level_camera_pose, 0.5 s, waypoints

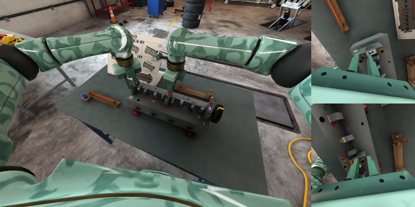R 76 365 360, 0 100 0, 48 0 88, 24. L -121 365 387, 0 100 0, 86 0 52, 24. Base. Camera 533, 0 80 59, 100 0 0
R519591340500600500548500588024 L470591347500600500586500552024 B500500500

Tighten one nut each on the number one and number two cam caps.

R519591340500600500438500578024 L470591347500600500485500599024
